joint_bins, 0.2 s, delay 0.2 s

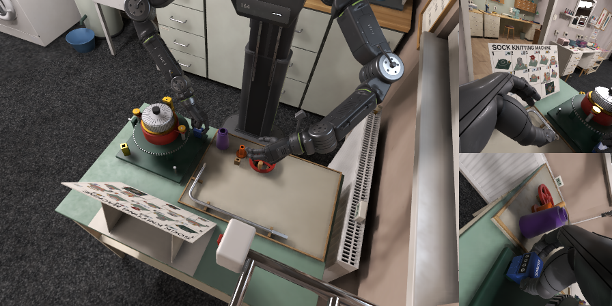R joints 58 46 -115 96 5 -9 26, 417 -127 65, 34 0 -94, 11 99 4, 32, tips 11 16 104, 20 60 105, 5 62 105, -9 36 47, -19 35 42. L joints 50 50 -64 80 126 -43 -7, 551 148 285, -29 -77 -57, -94 35 1, 46, tips 13 -10 105, 20 -69 105, 5 -68 106, -8 -34 55, -18 -33 50. Torso joints 841. Base. Camera 1046 237 981, -52 -18 -83, -38 92 4

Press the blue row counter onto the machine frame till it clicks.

126 127 129 126 127 129 128 56 128 128 128 128 128 128 128 128 128 128 128 128 128 128 128 128 128 128 128 128 128 128 146 128 128 128 128 128 128 128 128 128 128 128 128 128 128 128 128 128 128 128
